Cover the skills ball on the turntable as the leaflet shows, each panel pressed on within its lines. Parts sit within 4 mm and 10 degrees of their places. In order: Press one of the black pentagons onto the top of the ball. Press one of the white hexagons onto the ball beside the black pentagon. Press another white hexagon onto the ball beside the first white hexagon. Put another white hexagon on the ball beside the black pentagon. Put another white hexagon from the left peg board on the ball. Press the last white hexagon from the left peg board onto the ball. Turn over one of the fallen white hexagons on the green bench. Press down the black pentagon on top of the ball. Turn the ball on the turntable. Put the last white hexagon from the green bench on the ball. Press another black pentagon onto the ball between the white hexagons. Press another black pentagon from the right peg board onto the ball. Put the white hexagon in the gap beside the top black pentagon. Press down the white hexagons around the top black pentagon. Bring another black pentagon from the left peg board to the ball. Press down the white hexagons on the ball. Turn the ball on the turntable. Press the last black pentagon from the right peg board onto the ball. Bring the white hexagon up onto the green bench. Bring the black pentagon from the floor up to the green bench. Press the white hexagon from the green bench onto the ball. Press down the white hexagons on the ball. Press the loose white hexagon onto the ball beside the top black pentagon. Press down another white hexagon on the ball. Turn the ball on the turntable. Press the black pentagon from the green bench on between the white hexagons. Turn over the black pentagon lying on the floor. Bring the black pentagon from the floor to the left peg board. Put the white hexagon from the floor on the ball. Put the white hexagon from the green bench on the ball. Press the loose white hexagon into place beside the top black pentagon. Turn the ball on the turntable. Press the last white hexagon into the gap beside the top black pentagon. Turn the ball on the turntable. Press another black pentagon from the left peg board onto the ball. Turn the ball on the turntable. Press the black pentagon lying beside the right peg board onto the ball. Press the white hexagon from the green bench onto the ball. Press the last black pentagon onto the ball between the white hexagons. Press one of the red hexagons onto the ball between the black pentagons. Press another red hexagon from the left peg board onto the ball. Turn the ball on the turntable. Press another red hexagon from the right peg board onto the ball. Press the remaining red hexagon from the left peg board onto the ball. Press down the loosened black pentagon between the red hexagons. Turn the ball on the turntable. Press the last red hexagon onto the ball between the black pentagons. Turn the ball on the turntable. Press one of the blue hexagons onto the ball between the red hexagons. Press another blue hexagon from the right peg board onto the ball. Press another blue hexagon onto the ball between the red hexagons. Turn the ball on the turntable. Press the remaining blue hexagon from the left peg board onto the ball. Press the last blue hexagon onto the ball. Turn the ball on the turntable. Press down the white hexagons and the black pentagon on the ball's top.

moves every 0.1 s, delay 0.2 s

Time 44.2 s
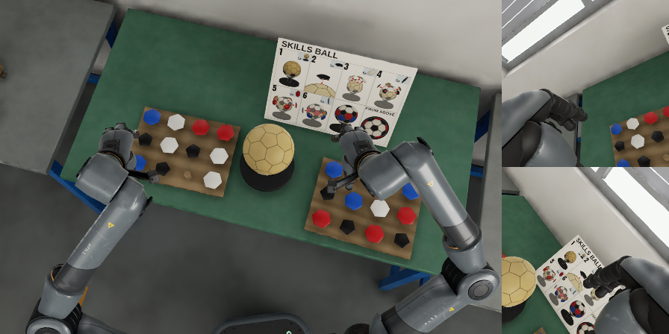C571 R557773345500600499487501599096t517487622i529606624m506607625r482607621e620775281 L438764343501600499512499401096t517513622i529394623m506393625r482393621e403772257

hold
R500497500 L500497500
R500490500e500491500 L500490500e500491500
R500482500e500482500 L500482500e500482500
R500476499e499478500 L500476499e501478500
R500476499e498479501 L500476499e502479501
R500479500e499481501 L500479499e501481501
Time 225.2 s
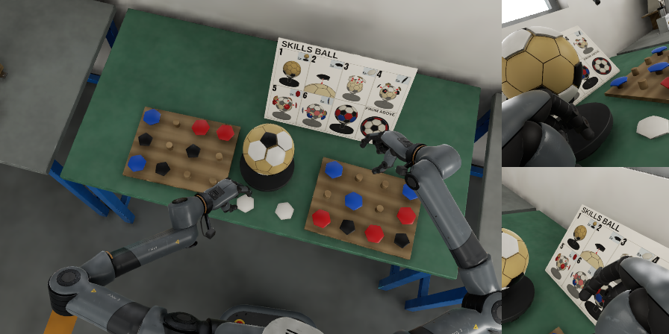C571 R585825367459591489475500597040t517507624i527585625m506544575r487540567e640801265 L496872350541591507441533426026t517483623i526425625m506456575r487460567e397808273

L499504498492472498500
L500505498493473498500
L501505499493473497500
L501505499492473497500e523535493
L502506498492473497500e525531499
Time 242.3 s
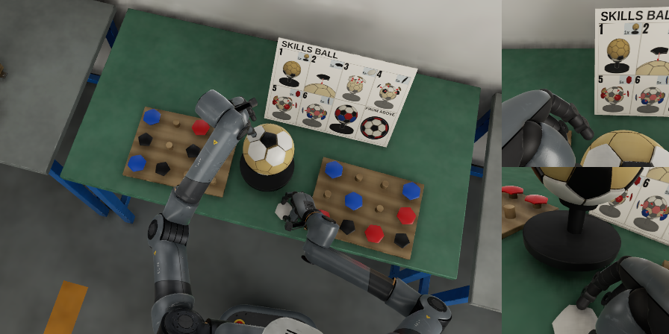C571 R531888345458591498506506600020t517522623i526572625m506545564r487542557e619843262 L505824390545584471515460409028t517484624i526423625m506456575r487460567e450824314

L515490490506490514500
L516493489505490514500
L517496489505491514500e510489506
L517499490505491513500e500479508
L514501492504492512500e492469509
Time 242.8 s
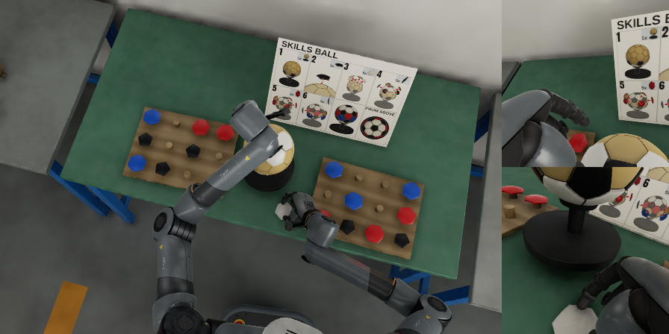C571 R531888345458591498506506600020t517522623i526572625m506545564r487542557e619843262 L511819386526596487540477411060t517506624i528402625m506456575r487460567e455820317

L509504494504493510500e490467508
L507505496503494508500e495472506
L505506497502495507500e499480504
L502506498501497505500e499488502
L501506499501498503500e500495501
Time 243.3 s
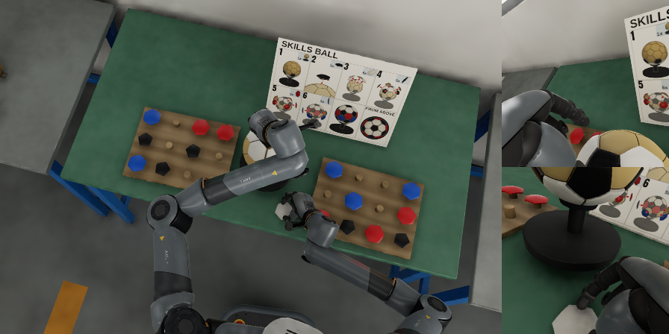C571 R531888345458591498506506600020t517522623i526572625m506545564r487542557e619843262 L517820382506600498556495417060t517506624i528402625m506456575r487460567e453805321

Le502498501
hold
hold
L500501501
L501501500
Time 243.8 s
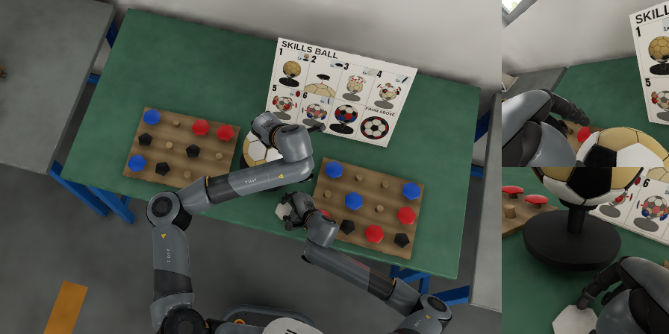C571 R531888345458591498506506600020t517522623i526572625m506545564r487542557e619843262 L517822381500600500559500419060t517506624i528402625m506456575r487460567e453802321

L503501499
L506501497e502496501
L510502495e504493502
L513502493e504494501
L513504493e506497501
L511506494e506499501
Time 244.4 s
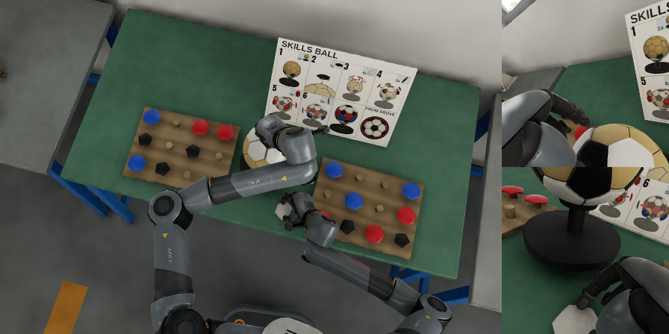C571 R531888345458591498506506600020t517522623i526572625m506545564r487542557e619843263 L520823379500600500559500419060t517506624i528402625m506456575r487460567e454801322

L508506496e504498501
L504506498e499497500
L501504499
L500502500
hold
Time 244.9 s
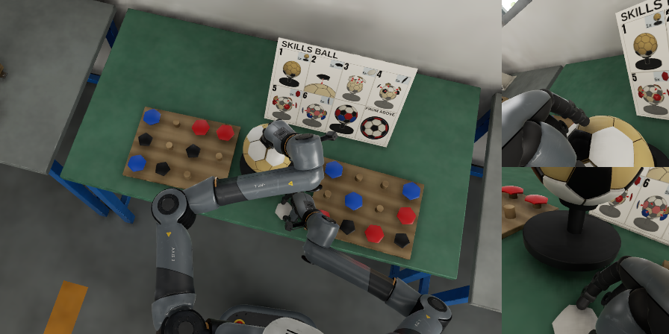C571 R531888345458591497506506600020t517522623i526572625m506545564r487542557e619843263 L525826377500600500559500419060t517506624i528402625m506456575r487460567e457799322

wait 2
L500500499
Le497494500
L500501499
L500500499e496492500
Le496491500
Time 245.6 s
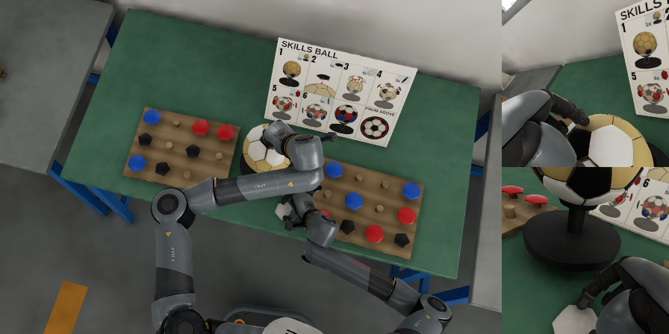C571 R531888345458591497506506600020t517522623i526572625m506545564r487542557e619843262 L525826376500600500559500419060t517506624i528402625m506456575r487460567e456798322

L499500500e496490500
Le497491500
hold
Le499494500
L500500500e498491500
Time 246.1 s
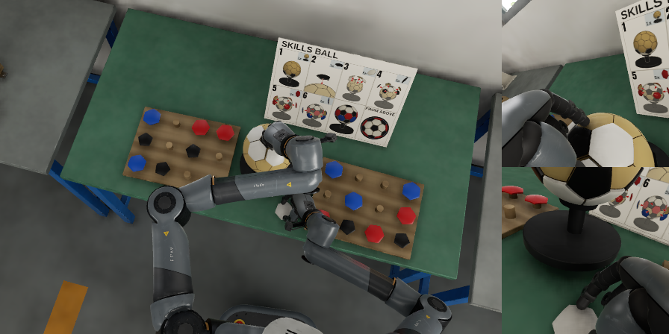C571 R531888345458591497506506600020t517522623i526572625m506545564r487542557e619843262 L524826376500600500559500419060t517506624i528402625m506456575r487460567e455794323

Le499491501
hold
L500499500e498492500
Re499501499 Le498490499
hold
